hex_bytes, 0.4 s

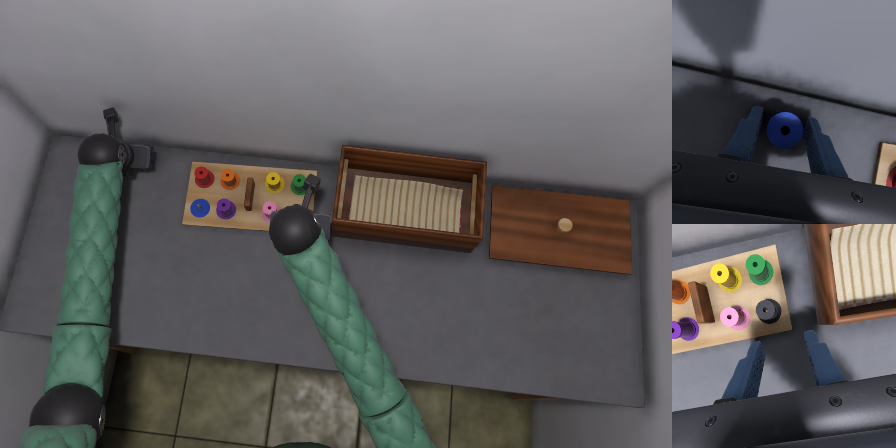R -58 1150 368, 3 93 37, 100 0 -7, 44. L -448 1267 569, 5 91 42, 99 0 -11, 44. Camera 1288, 1 95 30, 100 -1 0

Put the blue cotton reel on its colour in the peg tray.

8007FF8008008008009AB7FD7FA80180A7FE7E5C2D
